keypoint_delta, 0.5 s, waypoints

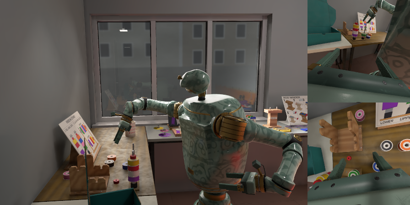R -223 407 1312, -43 87 -25, -23 16 96, 82. L 297 475 941, -86 15 50, 51 4 86, 110. Base. Camera 1419, 0 14 99, 100 2 0

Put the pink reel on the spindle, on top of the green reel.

R500501499 L500499499 B567503599
